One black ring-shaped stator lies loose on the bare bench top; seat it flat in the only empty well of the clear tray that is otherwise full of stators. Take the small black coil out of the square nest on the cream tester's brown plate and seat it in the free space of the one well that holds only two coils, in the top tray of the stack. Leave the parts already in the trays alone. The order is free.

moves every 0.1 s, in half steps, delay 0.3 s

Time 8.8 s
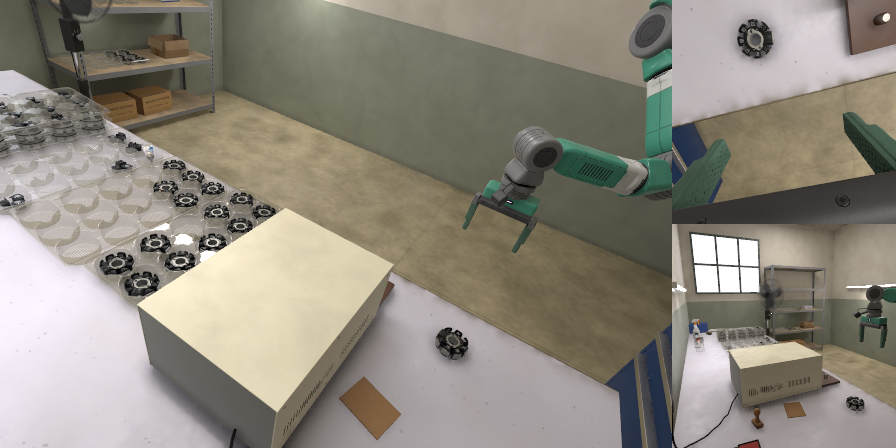C536 R610622422500600500416500555110e696568430

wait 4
Re500506498
R500498500
Re499512496
Re499512494
Re499516494
Re499516494
Re499516494
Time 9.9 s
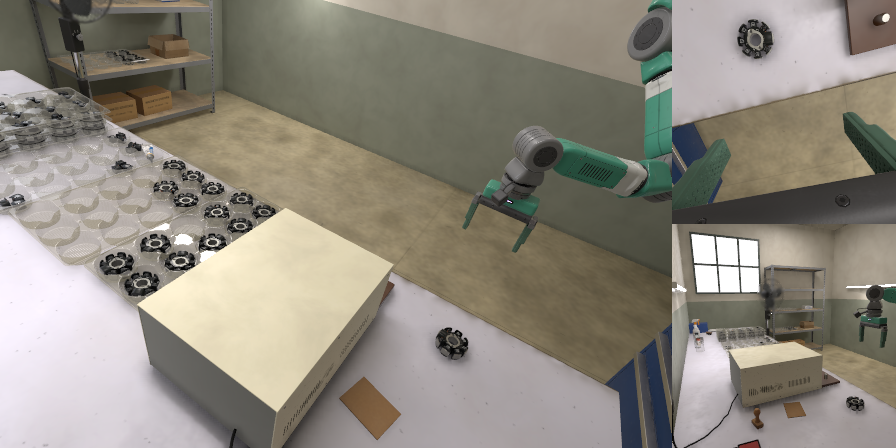C536 R610622422500600500416500555110e696569429

Re497518493
Re497520493
Re498522491
Re498522491
Re496524491
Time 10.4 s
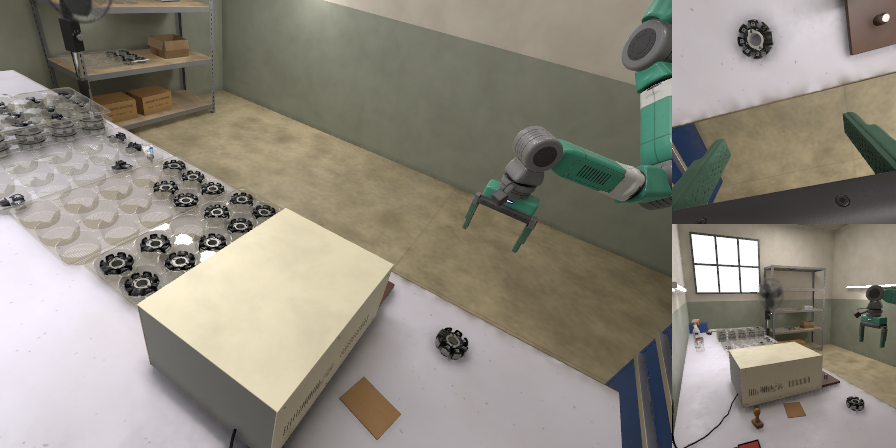C536 R610622422500600500416500555110e696573428

Re496526491
Re494526489
Re494526489
Re494528489
Re492528488
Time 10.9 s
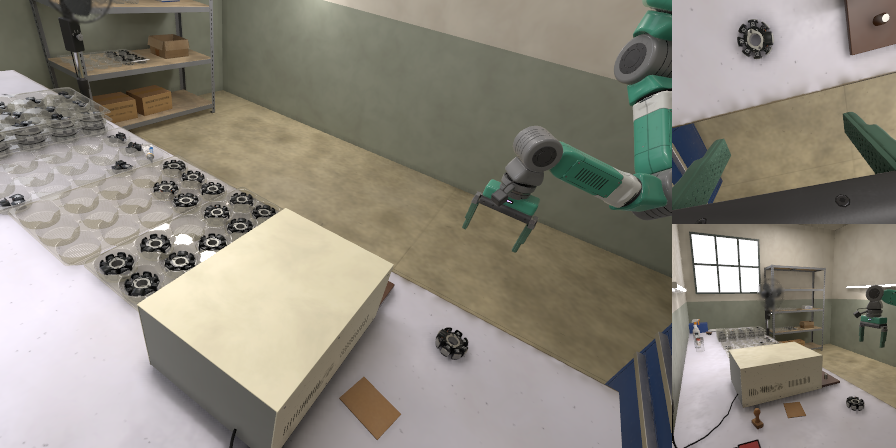C536 R610622422500600500416500555110e695579426

Re492530488
Re490528488
Re490528488
Re490528488
Re490528488
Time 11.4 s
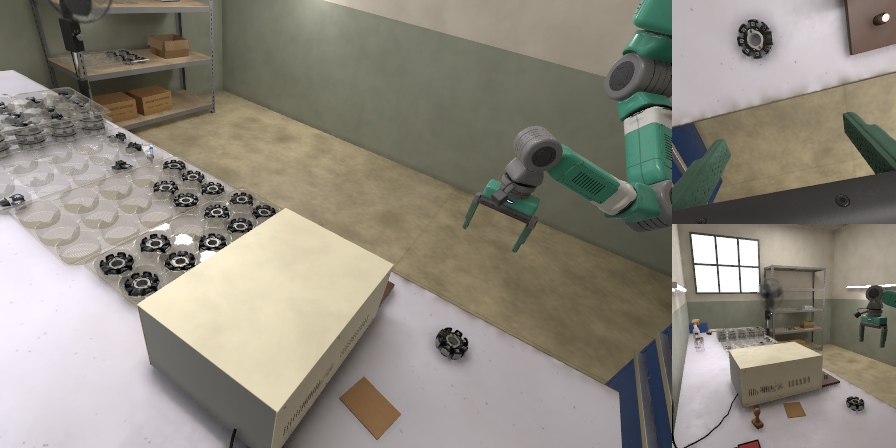C536 R610622422500600500416500555110e694586423

Re490526488
Re490524488
Re490520486
Re493514482
Re496508479
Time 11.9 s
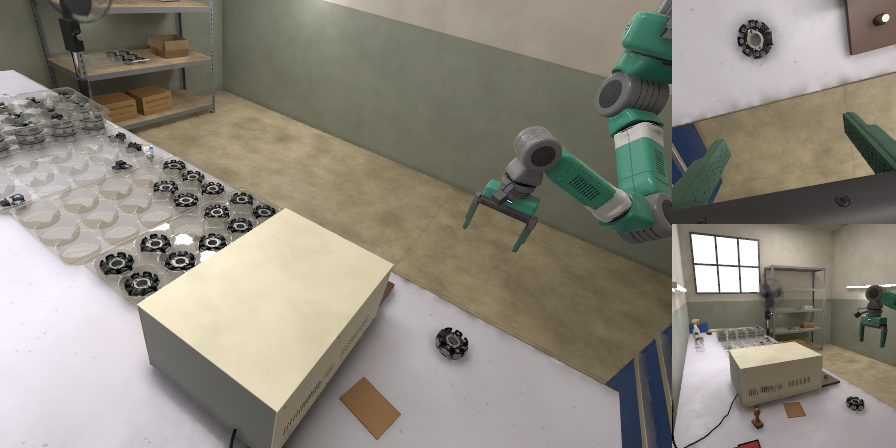C536 R610622422500600500416500555110e692592420

Re496504479
Re495504481
Re495504483
Re495504483
Re495506483
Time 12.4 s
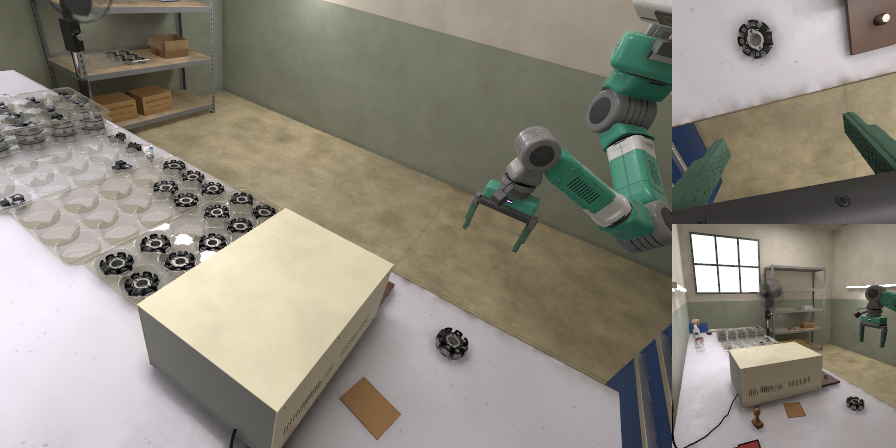C536 R610622422500600500416500555110e690596416

Re495506485
Re496506487
Re496504489
Re496504489
Re496504489
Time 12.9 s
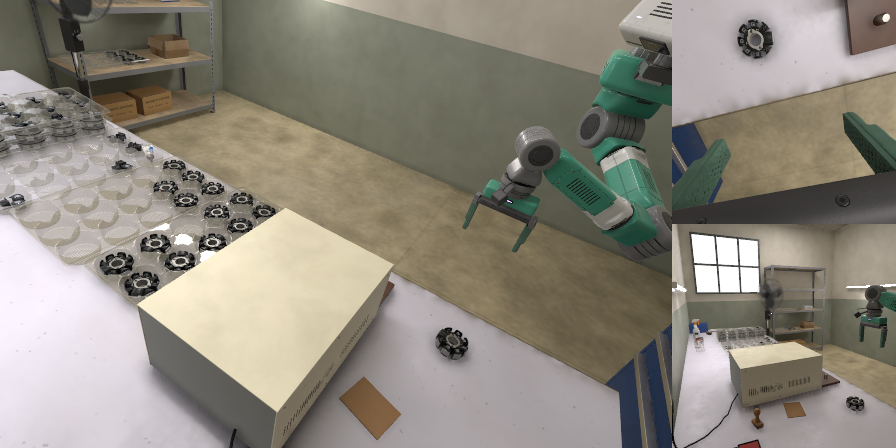C536 R610622422500600500416500555110e689597412

Re496506491
Re497506493
Re497504493
Re497504493
Re495506493
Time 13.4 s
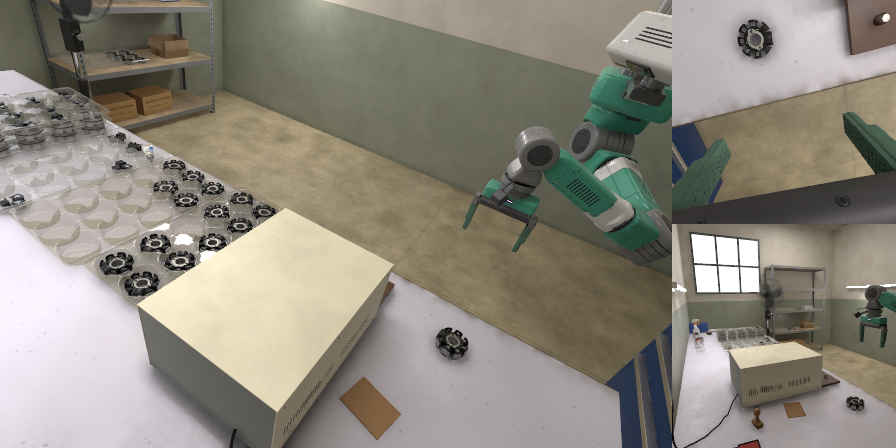C536 R610622422500600500416500555110e688598409

Re495508495
R500500500e494506497
Re498506498
Re496504499
Re498502498
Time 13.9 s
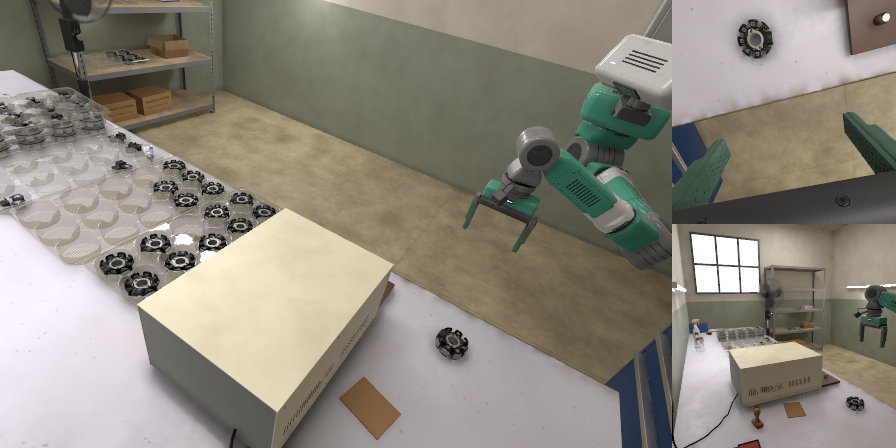C536 R610622422500600500416500555110e687599408

Re498502500
R500502500e498504500
Re498504500
Re500500502
Re502502500
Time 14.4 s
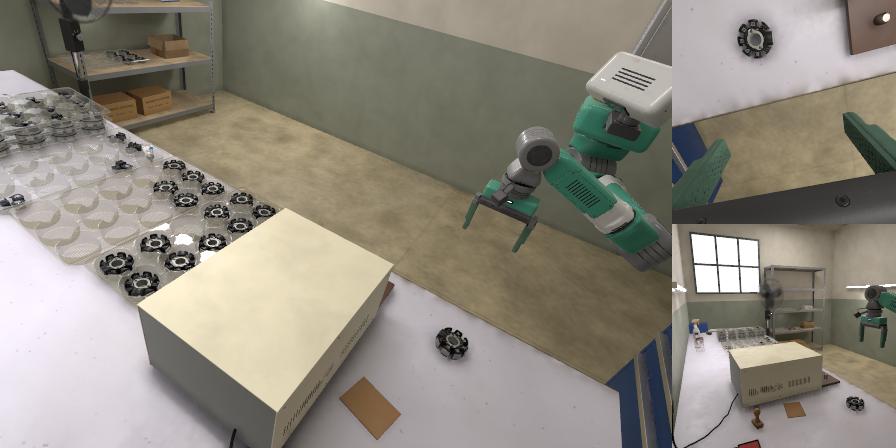C536 R610622422500600500416500555110e687600408

Re498502502
hold
R500502500e498500502
Re502500500
hold
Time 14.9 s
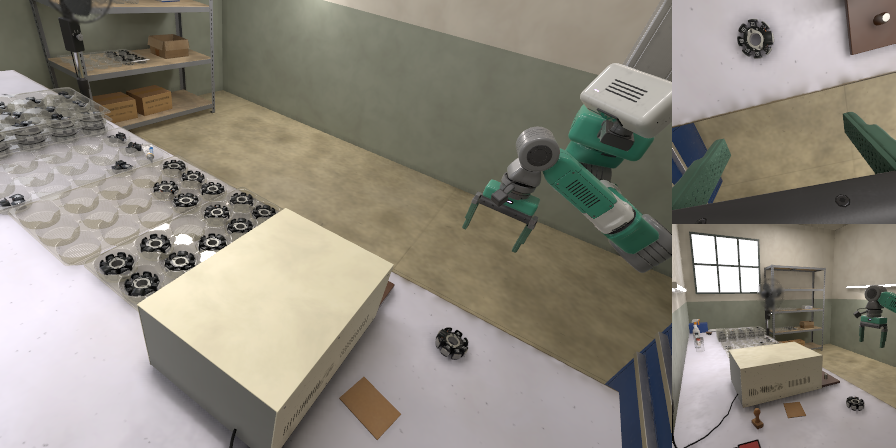C536 R610622422500600500416500555110e687601408

hold
hold
hold
R498518491500494500494e508494500
R494538478500486500500e521490498
R491564462500476500500e531480498
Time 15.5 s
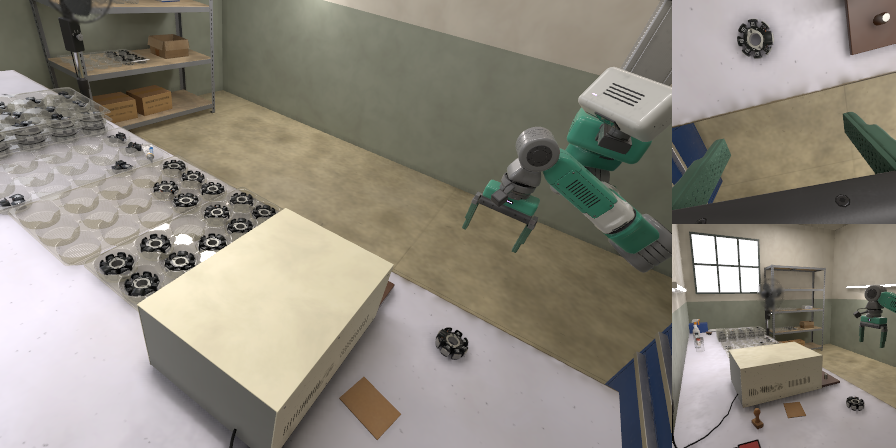C536 R610622422500600500416500555110e687601408

R489584449500466500500e529472499
R487600441500460500500e521496498
R486606436500458502500e511528496
R484610436500458502500e499550496
R484612436500456502500e494558497
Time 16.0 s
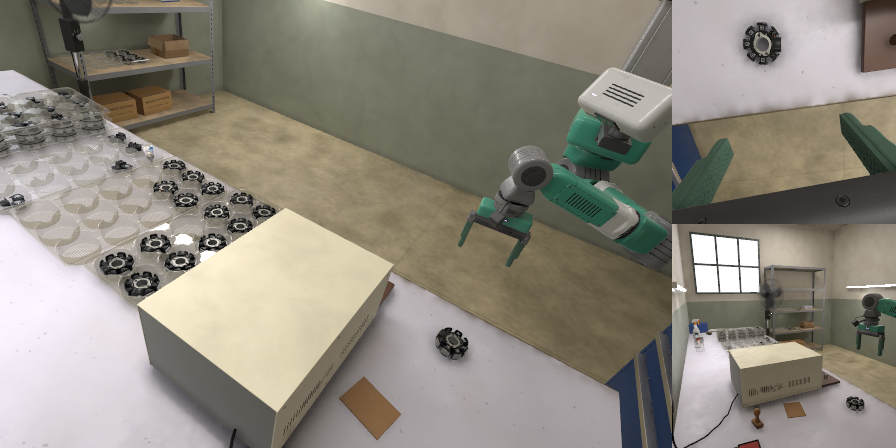C536 R608633416500600500409500542104e691597408

R485608438500458500500e488554500
R486598444498462500500
R488580455498470500500
R491552470498478502500
R495530483
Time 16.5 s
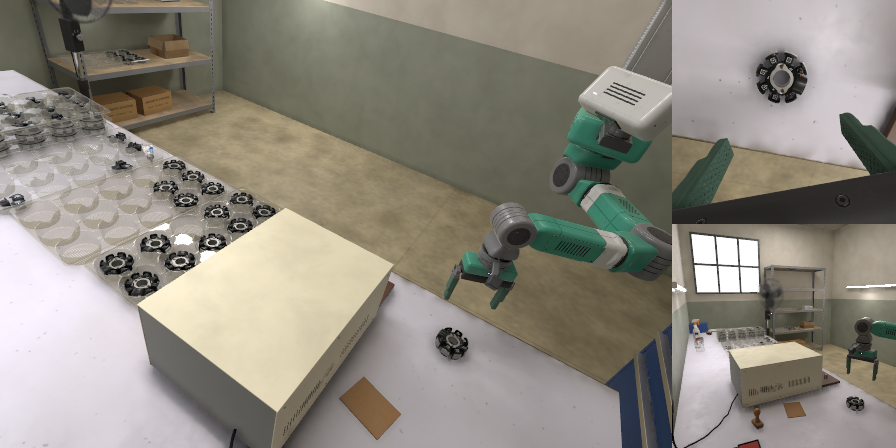C536 R605659401500600501400500508104e691607407

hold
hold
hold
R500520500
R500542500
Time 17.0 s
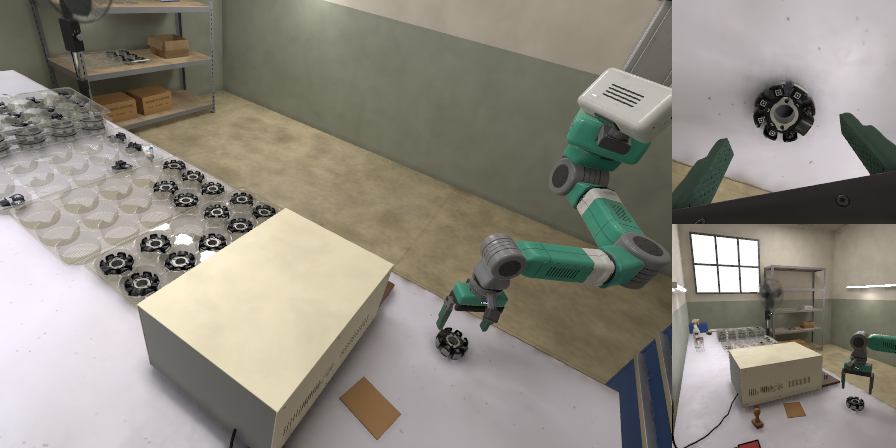C536 R603671394500600500400500493104e688613407

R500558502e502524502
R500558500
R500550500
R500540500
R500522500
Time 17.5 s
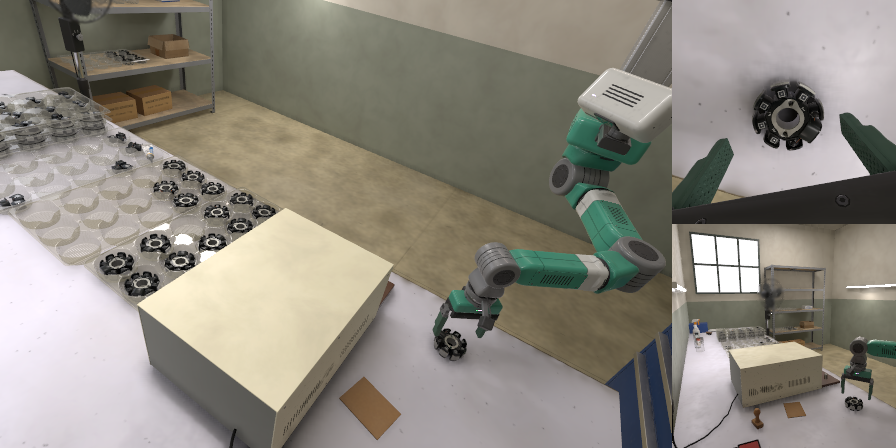C536 R603679394500600500400500493104e688617408

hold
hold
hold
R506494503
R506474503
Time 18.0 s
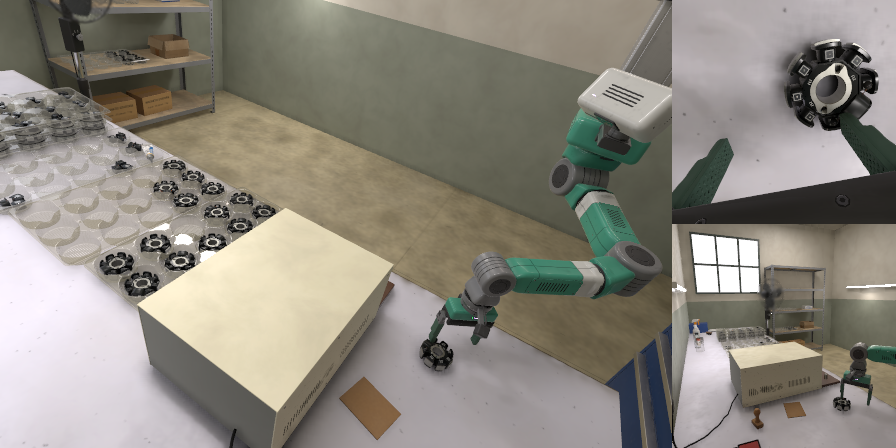C536 R602684394498600499400498493104e689620408

R496448497
R481434484500502498500e476458499
R459448468500504498500
R443470457500506498500
R443486459500506500500
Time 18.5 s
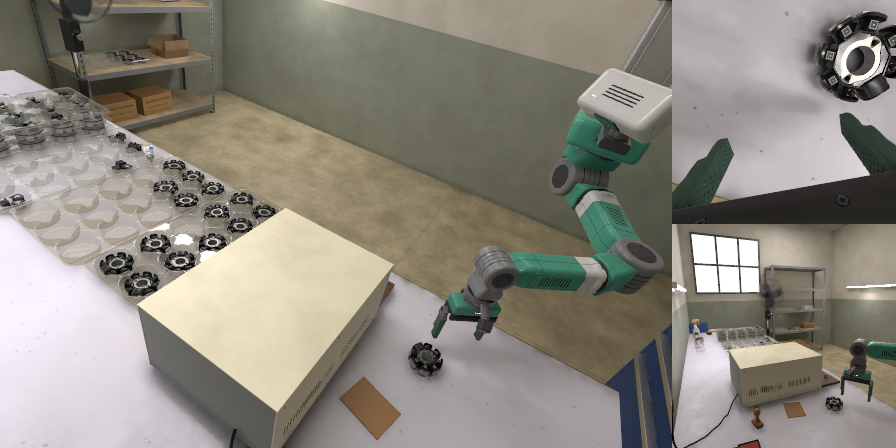C536 R602678393499600500400499493104e688618408

R455494467
R477500481
hold
hold
R500500500
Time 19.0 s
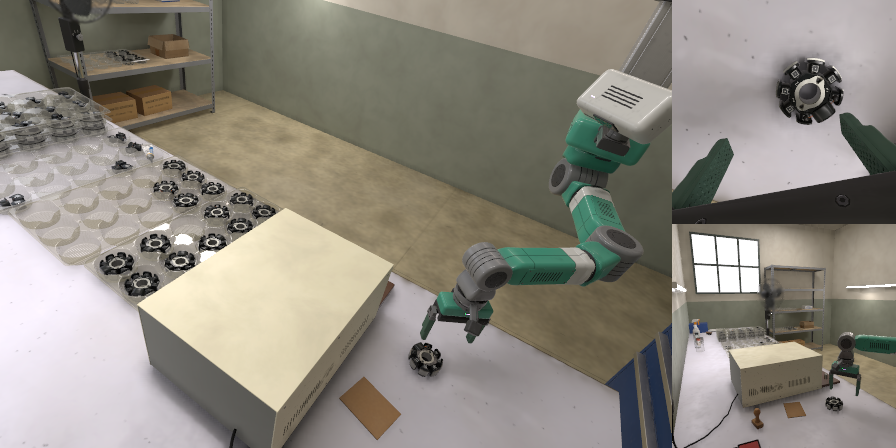C536 R591672385500600500400500497104e675613411

R500500500500502500500
hold
hold
hold
R489512494500514500500
